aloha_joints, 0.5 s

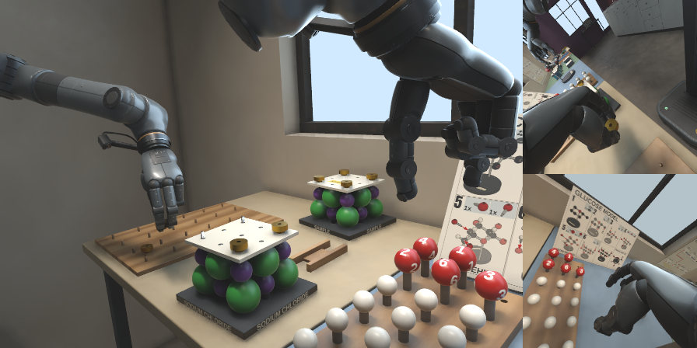R joints 47 111 -71 133 46 -48 86, 502 -400 244, 0 0 -100, 92 -40 0, 40, tips 17 8 124, 27 84 125, 6 44 75, -13 40 67. L joints 44 69 -66 124 94 -49 -45, 414 102 113, -1 0 -100, 14 99 0, 19, tips 17 -30 123, 25 -66 125, 6 -65 124, -13 -42 56. Torso joints 735. Base. Camera 174 -570 329, 57 80 -20, 80 -59 -8
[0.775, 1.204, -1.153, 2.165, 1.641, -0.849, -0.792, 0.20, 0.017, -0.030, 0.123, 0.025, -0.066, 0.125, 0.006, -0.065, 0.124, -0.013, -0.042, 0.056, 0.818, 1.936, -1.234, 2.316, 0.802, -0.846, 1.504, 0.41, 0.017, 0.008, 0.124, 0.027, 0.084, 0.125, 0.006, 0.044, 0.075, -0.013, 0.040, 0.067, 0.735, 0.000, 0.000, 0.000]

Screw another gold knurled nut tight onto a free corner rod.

[0.743, 1.122, -1.189, 2.278, 1.108, -0.773, -0.046, 0.04, 0.018, -0.038, 0.120, 0.025, -0.062, 0.124, 0.006, -0.061, 0.123, -0.013, -0.042, 0.056, 0.818, 1.936, -1.234, 2.316, 0.802, -0.845, 1.504, 0.41, 0.017, 0.008, 0.124, 0.027, 0.084, 0.125, 0.006, 0.044, 0.075, -0.013, 0.041, 0.067, 0.735, 0.000, 0.000, 0.000]
